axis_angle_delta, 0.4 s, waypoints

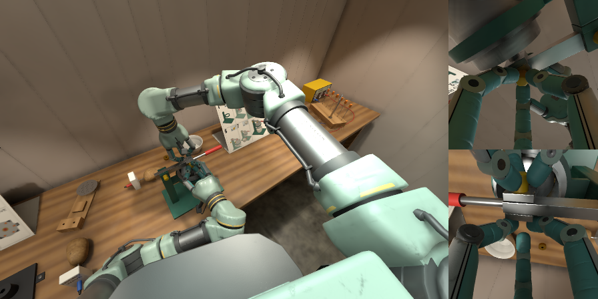R 560 -6 215, 8 -16 -98, 24 96 -13, 11, tips 0 -15 147, 12 6 146, -11 6 146. L 499 -27 207, 96 28 -3, -28 96 0, 9, tips 0 12 145, 12 -7 146, -10 -6 146. Base. Head -17 45. Camera 104 -24 682, 67 -21 -71, -29 -96 0

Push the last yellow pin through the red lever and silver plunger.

right position: -0.1 -0.1 -0.2; rotation: -0.12 0.67 -0.74 0.2; gripper: 1.4; thumb: 0.0 -0.3 0.1; index: 0.0 0.1 0.0; middle: 0.0 0.0 0.0
left position: 0.1 0.2 0.1; rotation: 0.35 -0.30 0.89 0.3; gripper: 1.9; thumb: 0.0 0.6 0.1; index: 0.5 -0.3 0.1; middle: -0.6 -0.3 0.0
base: 0.0 0.0 0.0
